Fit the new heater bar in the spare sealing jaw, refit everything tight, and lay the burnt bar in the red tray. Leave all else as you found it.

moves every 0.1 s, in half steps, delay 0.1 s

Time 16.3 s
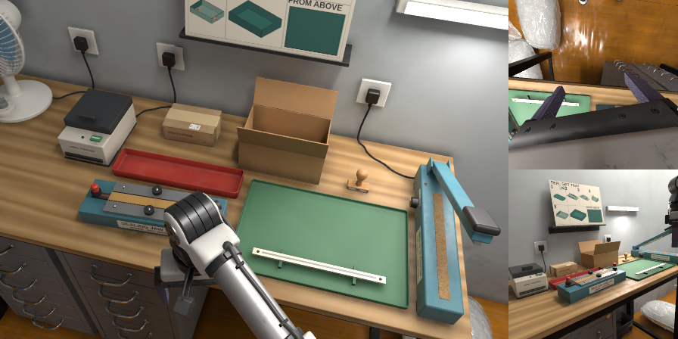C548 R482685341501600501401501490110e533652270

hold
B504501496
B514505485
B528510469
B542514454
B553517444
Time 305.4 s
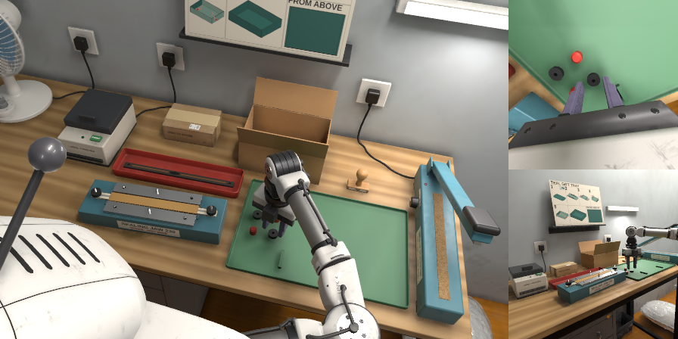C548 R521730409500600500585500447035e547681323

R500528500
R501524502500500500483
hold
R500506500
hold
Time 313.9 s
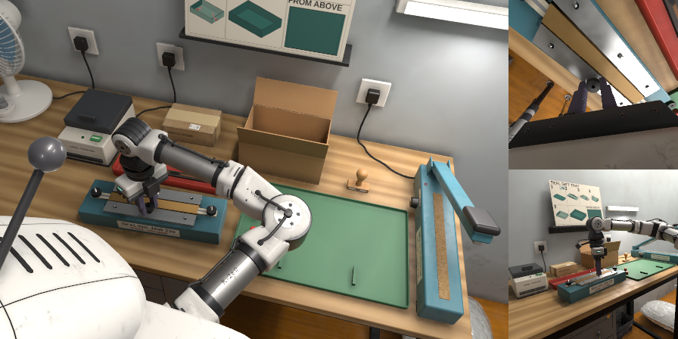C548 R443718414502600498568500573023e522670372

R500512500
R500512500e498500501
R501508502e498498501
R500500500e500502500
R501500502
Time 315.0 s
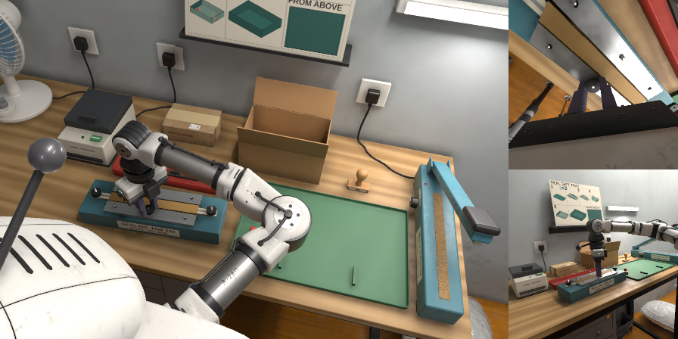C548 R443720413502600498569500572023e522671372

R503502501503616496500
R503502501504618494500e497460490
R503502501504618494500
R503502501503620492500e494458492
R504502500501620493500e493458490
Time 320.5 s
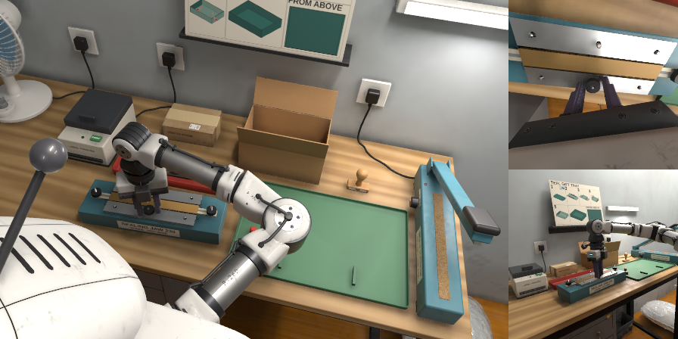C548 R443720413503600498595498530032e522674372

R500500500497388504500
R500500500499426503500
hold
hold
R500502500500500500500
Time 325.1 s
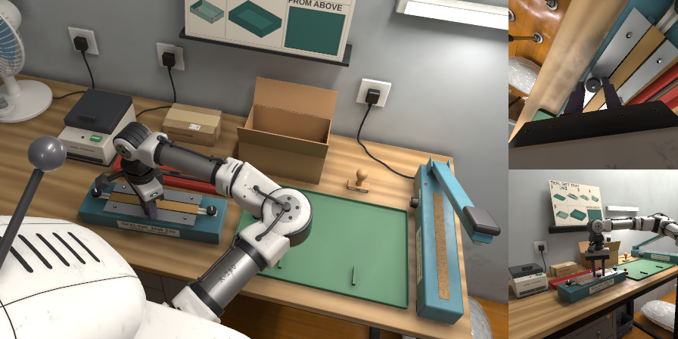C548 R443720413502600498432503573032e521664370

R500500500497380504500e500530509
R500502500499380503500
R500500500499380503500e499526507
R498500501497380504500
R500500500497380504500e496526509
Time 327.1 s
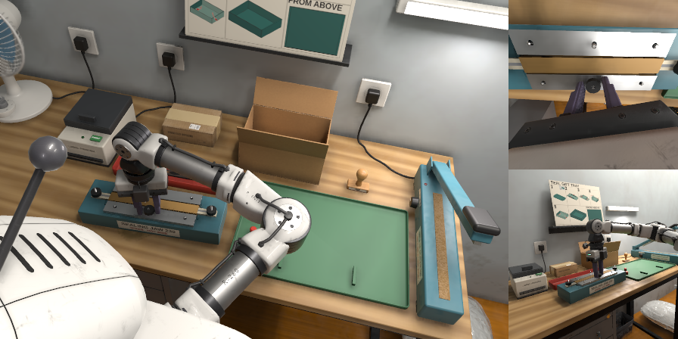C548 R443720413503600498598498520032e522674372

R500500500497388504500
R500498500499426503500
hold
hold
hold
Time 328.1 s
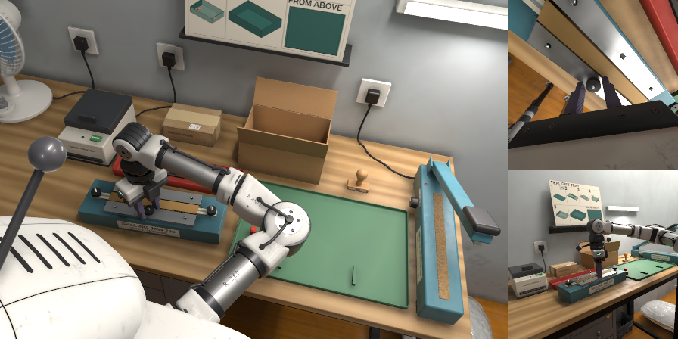C548 R443720413502600498575500567029e522678373

R500500500503618496500
R500500500503620496500e499470494
R500500500502620495500
R502500499502620495490e496464493
R502500499502620495500
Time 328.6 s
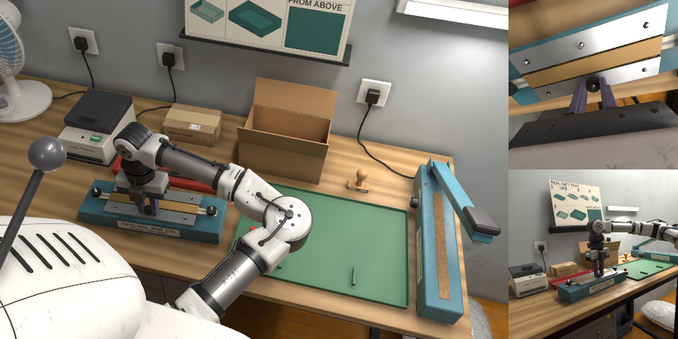C548 R443720413501600498596498471023e522671371

R503500501501620493500e494456492
R503500501501618493500
R502500499501618493500e490456494
R504500498501620493500
R504500498501620493500e492476497
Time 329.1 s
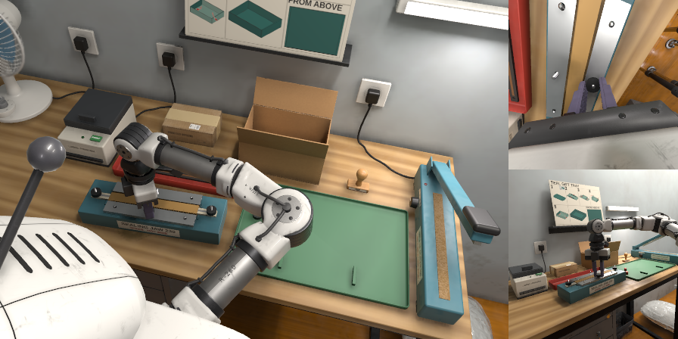C548 R443720413501600498524498403023e522662369

R504500498499620494500e496492500
R504500498499620494500
R504500498500620496500e498498501
R504500498500620496500
R503500496502620495500e499504503
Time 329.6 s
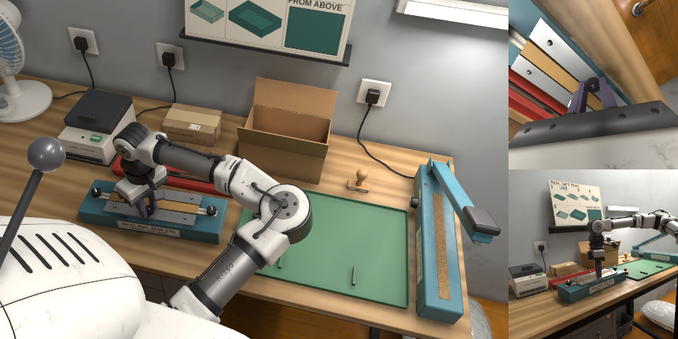C548 R443721414501600498428499430023e521659368

R503500496501618493500e499502503
R503500496501618493500
R503500496502620495500e498498501
R503500496502620495500
R501500497500620496500e499504503
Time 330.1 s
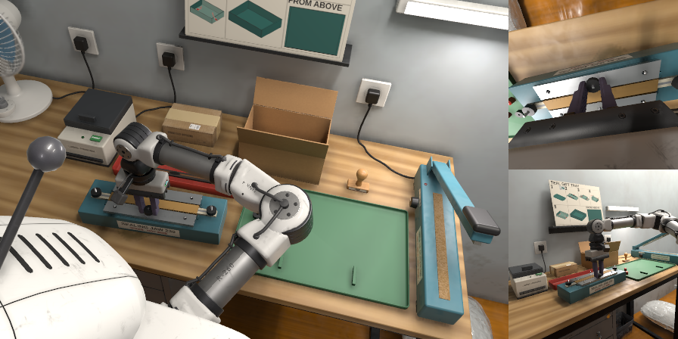C548 R443721414501600499404501526023e521659368

R501500497499618494500e498506505
R501500497499618494500
R501500497501620493500e496498504
R501500497501620493500
R501500497500612496510
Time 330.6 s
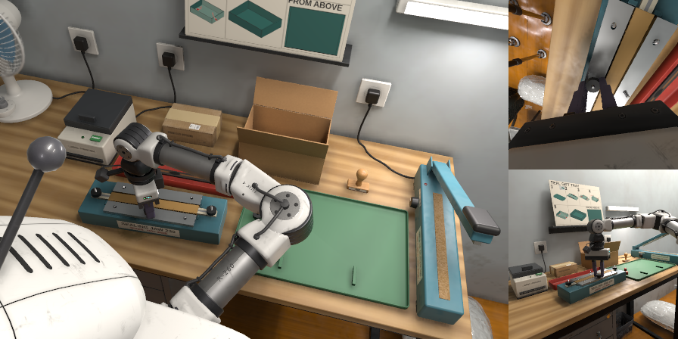C548 R443721413502600499473502596023e521659368

R499500498500574496509
R499500498499526498500
R499500498498462501500
R500500500496412502500
R500500500497386504500e505536511
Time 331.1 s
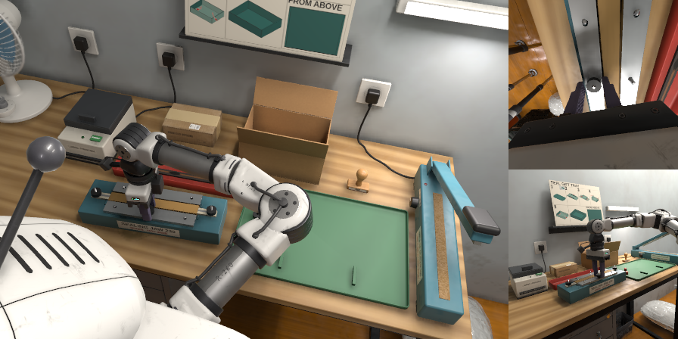C548 R443721413502600498498502600032e520658368

R500500500497380504500
R500500500497380504500
R500502500499380503500e501536511
R500502500497380504500
R500500500497380504500e501526506
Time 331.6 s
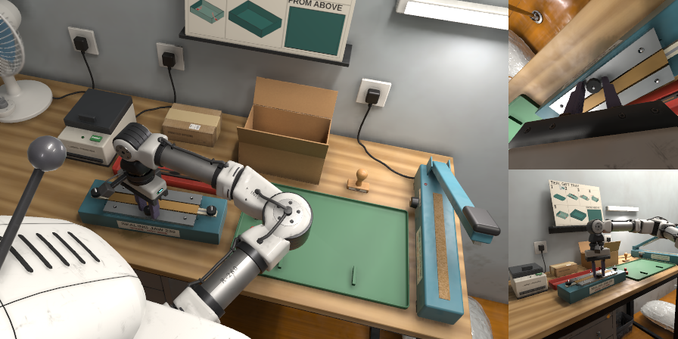C548 R443721413502600498413503549032e522667370

R500500500497382504500
R500500500497382504500e499526507
R500500500497380504500
R500500500497380504500e498516505
R500500500497382504500e499488498
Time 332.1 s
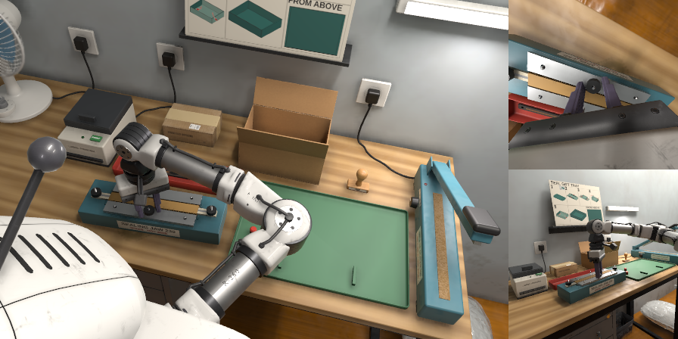C548 R443721413502600497413500450032e522675372

R500500500499382503500e499488498
R500500500499380503500
R500500500497380504500e502502499
R500500500497380504500e499488498
R500498500497390504484e501490497
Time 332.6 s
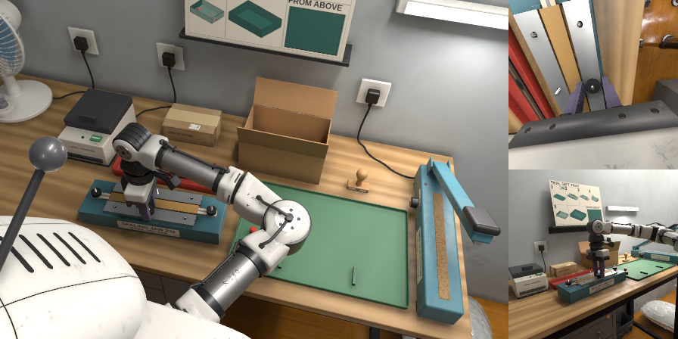C548 R443721413502600498498498400032e522676372

R500500500497428504500
R500502500498478501500
R500500500502538499500
R501500497503584496500
R501500497503608496500e499472494
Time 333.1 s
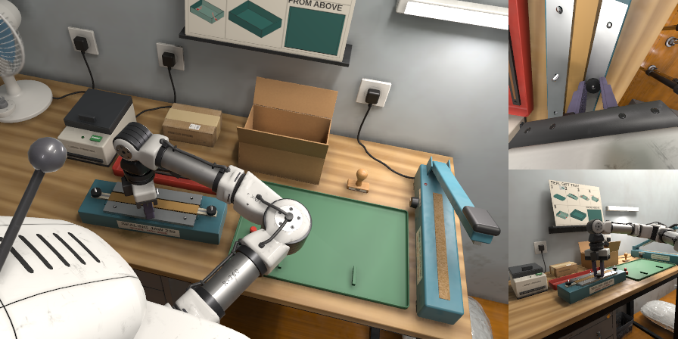C548 R443721413502600498523498403024e522674372

R501500497500614496500
R499500498501614497500e498464492
R499500498503614496500
R499500498503614496500
R502500499502614495500e496468493
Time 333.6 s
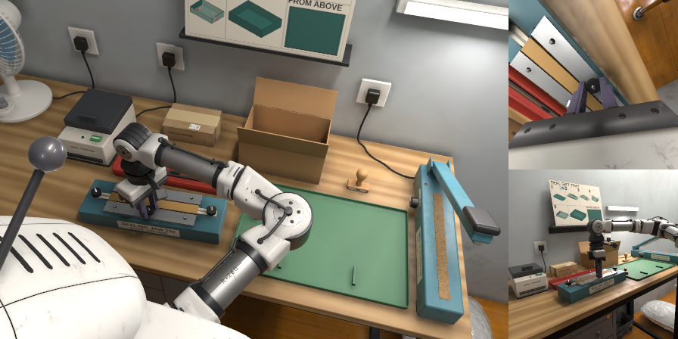C548 R443721413502600498433500426024e522667370

R502498499500614496500e494460492
R502498499502612495500
R500498500502612495500e493462490
R502498499502612495500e496488497
R502498499502612495500
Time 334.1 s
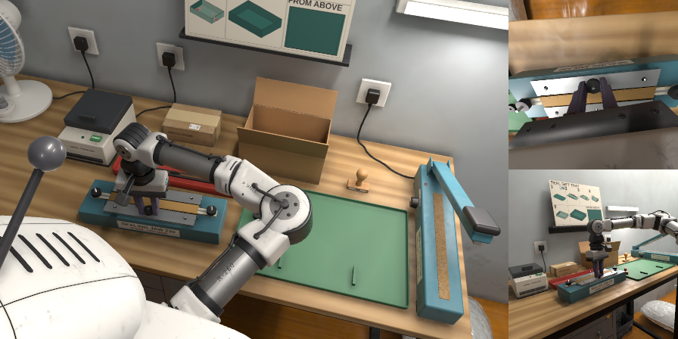C548 R443721413501600498401502514024e521659368

R502498499502612495500e498496501
R502498499502614495500e499502503
R502498499502608495500
R500500500500470500500e499494498
hold
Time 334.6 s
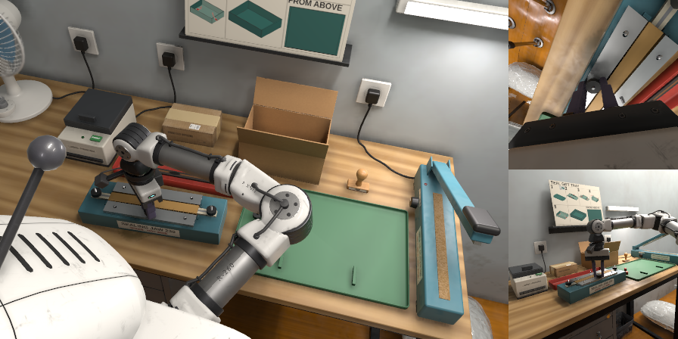C548 R443721413502600498450502586025e521659368

hold
hold
R500500500498498501500
R500500500498506501500
R500500500500526500500
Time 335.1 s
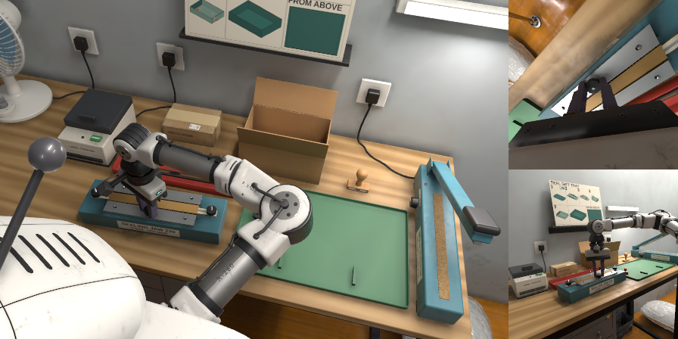C548 R443721413501600498422502563024e521659368

R500500500501546497500
R500500500500500500500
hold
hold
hold
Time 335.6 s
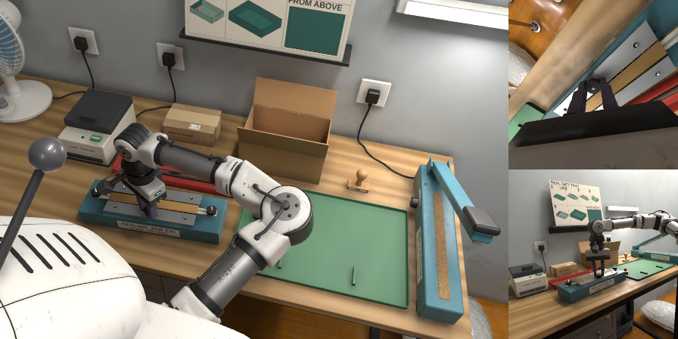C548 R443721413500600498426501567024e521659368

hold
R500500500500500500510
hold
hold
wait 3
R500486500
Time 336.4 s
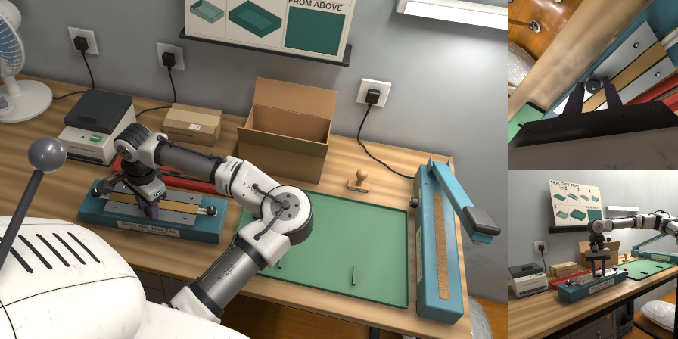C548 R443721413500600498426501567034e521659368

R503470501500498500500e497484495
R510450502500494500500e500474487
R524438504500482500500
R560446508501454502500
R594464513501426502500
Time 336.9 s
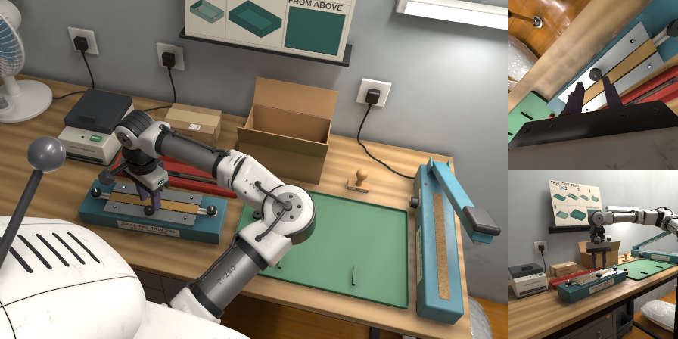C548 R446710414501600499420501561034e522656365

R615484516501404502500e552546452
R616494518500394500500e546548454
R616504518500388500500e543554456
R616510518501386502500e538554456
R615518516501384502500e533554459
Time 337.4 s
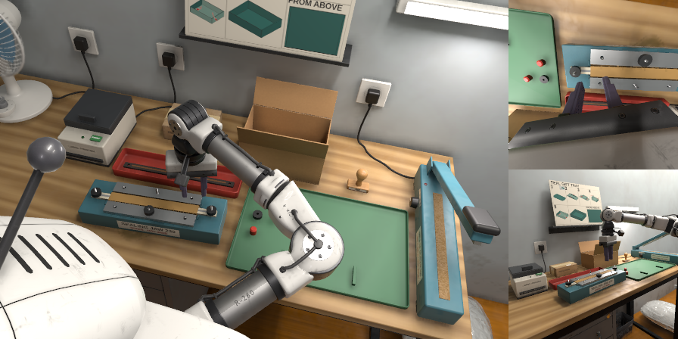C548 R474707418500600499402500479034e533666354

R613526515500384500500e527540460
R611536516500386500500e521516458
R606546516500392500500e520514459
R592556514503404501500e515504463
R572564511503420501500e512516471
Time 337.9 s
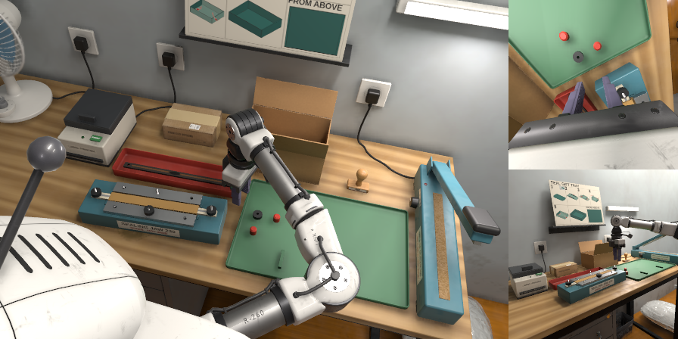C548 R502715423500600499462499408034e540675344

R550562506502446499500e509522482
R529556504502470499500e506528490
R512544501
R504528500
R500512500
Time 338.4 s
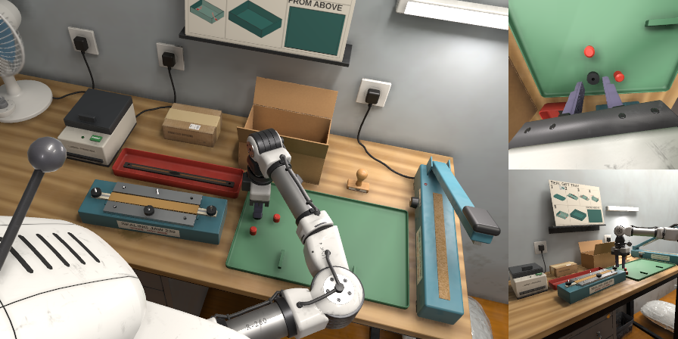C548 R511729424500600500494500400034e543680339

R498504501500500500500
hold
R500500500
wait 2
R500512500
R500524500
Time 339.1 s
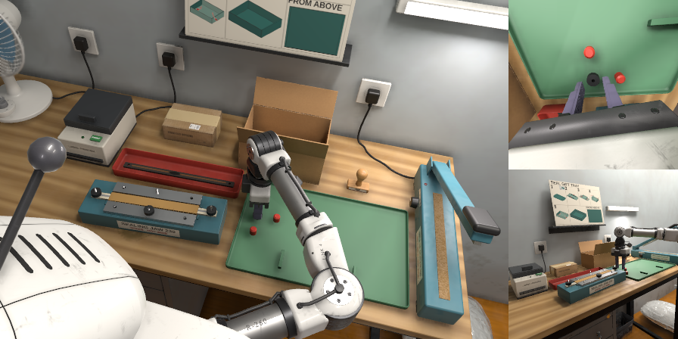C548 R511730424500600500494500400034e543681339

R500528500
R500524500500500500484
R500514500
hold
hold
